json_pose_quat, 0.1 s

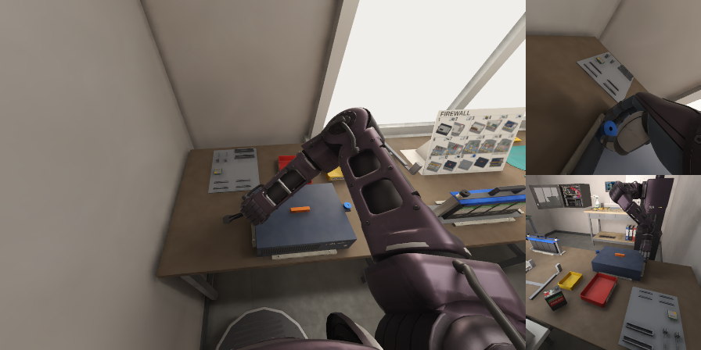R 459 -46 105, -1 0 -100, 100 -7 -1, 18, tips 13 24 104, 20 55 105, 5 54 105, -8 34 50, -18 34 45. Base. Head -12 48. Camera 129 -18 667, 65 -14 -74, -21 -98 0
{"arm": {"position": [0.459, -0.046, 0.105], "rotation": [0.000, -0.733, -0.680, 0.004], "gripper": 0.018, "thumb": [0.013, 0.024, 0.104], "index": [0.020, 0.055, 0.105], "middle": [0.005, 0.054, 0.105], "ring": [-0.008, 0.034, 0.050], "little": [-0.018, 0.034, 0.045]}, "base": [0.000, 0.000, 0.000], "head": [-0.211, 0.836]}

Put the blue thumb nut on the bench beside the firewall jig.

{"arm": {"rotation": [0.003, -0.575, -0.818, 0.000], "gripper": 0.003, "thumb": [0.013, 0.036, 0.100], "index": [0.019, 0.047, 0.102], "middle": [0.005, 0.047, 0.102], "ring": [-0.008, 0.034, 0.049], "little": [-0.018, 0.034, 0.044]}, "head": [-0.210, 0.837]}
